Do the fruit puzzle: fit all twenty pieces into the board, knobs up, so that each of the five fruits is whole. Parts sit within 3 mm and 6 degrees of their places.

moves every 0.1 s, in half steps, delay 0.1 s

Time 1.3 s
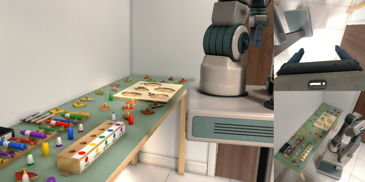C514 R631521543500600500520500598110e589421479

hold
R492502500
R481504500
R456508501
R432512502500502500460
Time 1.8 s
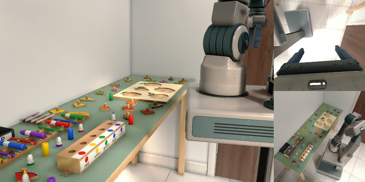C514 R628522543500600500520500598110e588420478

R400516501500502500460
R374522499500502500460
R356526496500502500464
R351528491500502500500
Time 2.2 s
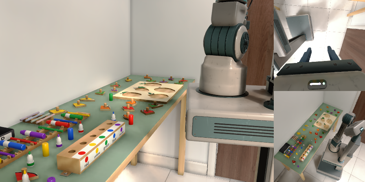C514 R603527543500600500521500598034e579418475

R349528486500502500500
R348528482501502502500
R349528477501504502500
R349528473
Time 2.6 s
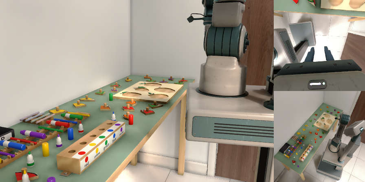C514 R572532539500600500523500597034e572417472

R352528466
R352528460501502502500
R354528453501504502500
R356528448e487506533
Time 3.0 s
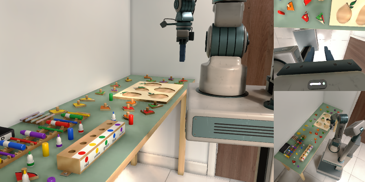C514 R542538531501600501525499597034e567418473

R358528441499502502500e484510543
R362528438499504502500
R363528429
R365528422
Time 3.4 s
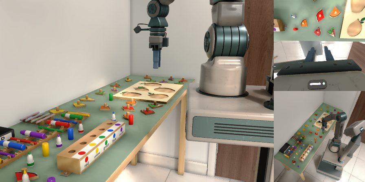C514 R518543520501600500527500596034e564419480

R370526417499502502500
R376528410499504502500
R381528405
R385528399500504500500
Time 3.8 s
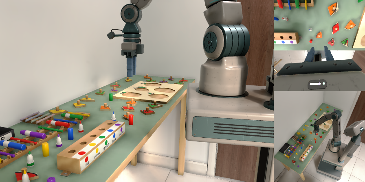C514 R492549502500600500528500596034e551423488

R391528391e406532506
R396528386
R403528381499502502500
R408528378499504502500
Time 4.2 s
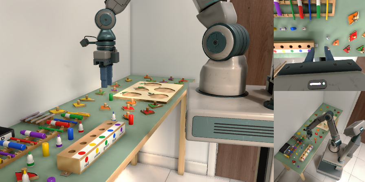C514 R471555480501600500530500596034e532430489

R414528376
R419526372500504500500e412546452
R424526368
R427528365
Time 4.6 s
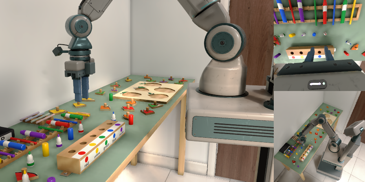C514 R452561451501600500532499595034e508441478

R433528364499502502500
R438528360499504502500
R445526362e441560422
R449526361
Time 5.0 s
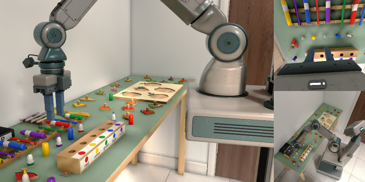C514 R439567422500600500534500594034e495452461

R455528374500502500500
R463530388
R474534414499502502500
R482540441499502502500
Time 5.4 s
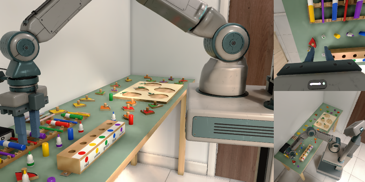C514 R432572401501600501535499594034e488462449

R489536466
R495530485
R499516496
hold
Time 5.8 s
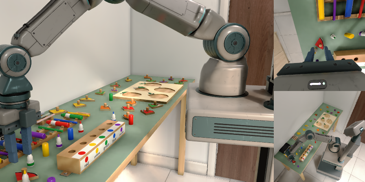C514 R430579394500600500536500593034e485470442

hold
R501500502
hold
hold
hold
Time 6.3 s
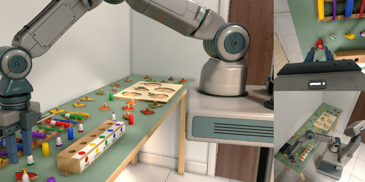C514 R430579395500600500536500593034e485470442

R501506502
R501514504
R504528505
R503536503
R502540501e488526502
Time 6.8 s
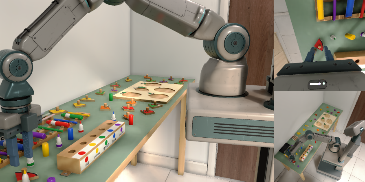C514 R430582395500600500536500593034e485472442

R500534500
R501524502
R500514500
R500506500
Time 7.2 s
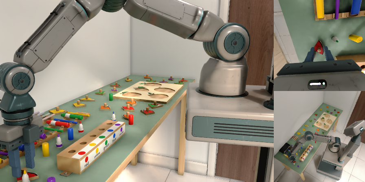C514 R431590396500600500536500593034e482476441

hold
hold
R500500500500500500466
R500500500
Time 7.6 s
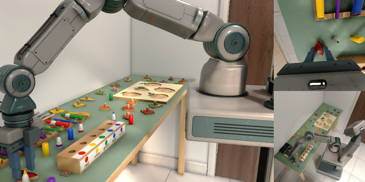C514 R431590396500600500536500593034e482477441

hold
hold
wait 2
R500488500
R501472502
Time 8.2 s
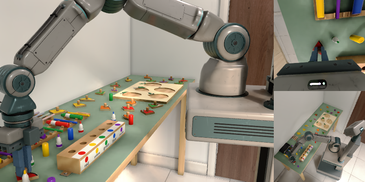C514 R431590396500600500536500593011e482477441

R501444504
R505422511
R514408540500502500500
R525412574500506500500
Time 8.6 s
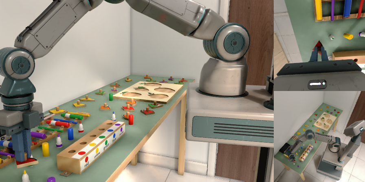C514 R432575399499600500536500593011e487466445

R534432603499508498500
R540458617499508498500e543436579
R543480625501510498500e541448579
R544490629502510499500
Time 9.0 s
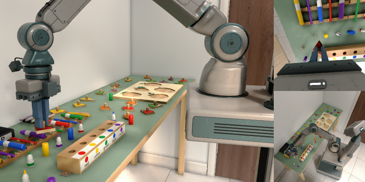C514 R439565421500600500542500591011e496451460

R544496629500510500500
R543500627500510500500
R542502629500510500500
R542502629502510499500e541478565
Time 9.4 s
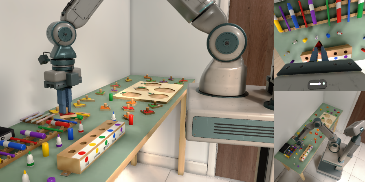C514 R447565444499600500547501588011e502445470

R544502629501510498500
R543502627499510498500
R543500627500510500500
R541500628500510500500
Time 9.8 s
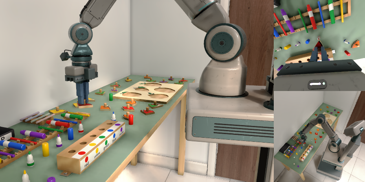C514 R456565474500600500554500584011e513440486

R544500629502510499500
R544502629500510500500e543498560
R544502629500510500500e544502562
R542502629500510500500e543506560
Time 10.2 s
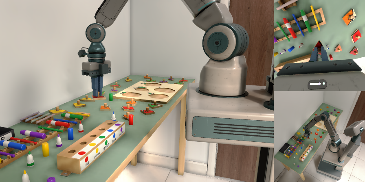C514 R464565496500600499559501580011e520439495

R542500629502510499500e542508554
R543500627502510499500
R544500629500510500500
R543502627500510500500
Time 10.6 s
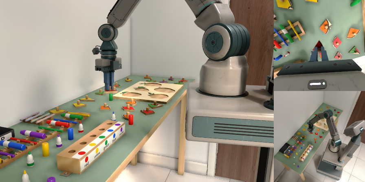C514 R473566523500600500565500576011e528441507

R541502628502510499500
R543502627502510499500e537526553
R544500629500510500500
R544500629500512500500
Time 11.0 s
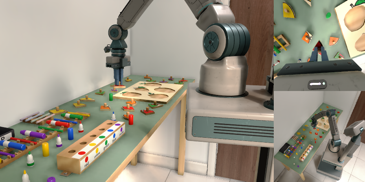C514 R481566549500600500570500571011e536445518

R544502629500512500500
R543504627502510499500
R543510627502510499500
R542518623502510501500e523562554
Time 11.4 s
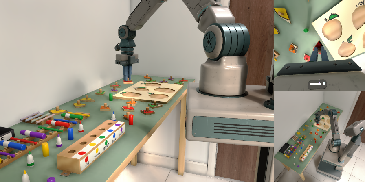C514 R490566575500600500575500566011e542453528

R535536608501508502500
R531552589500506500500
R520560557502504499500
R509558531502502499500
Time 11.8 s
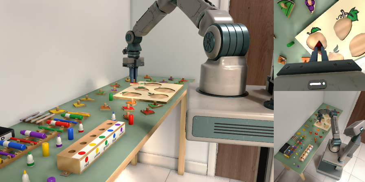C514 R497575596500600499579501562011e545467539

R502544512
R499530502
hold
R501504498
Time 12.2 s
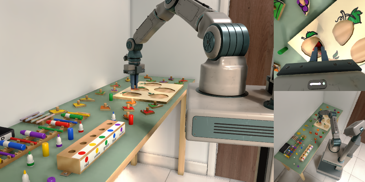C514 R497583598500600500579500561011e544475542

hold
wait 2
R504502499
R509504495500502500500
R513504494
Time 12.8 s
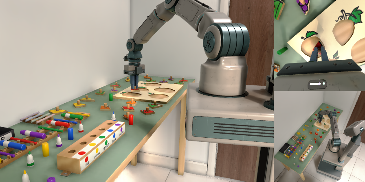C514 R498583598500600500579500561011e544475542

R509504495
R506502498
hold
hold
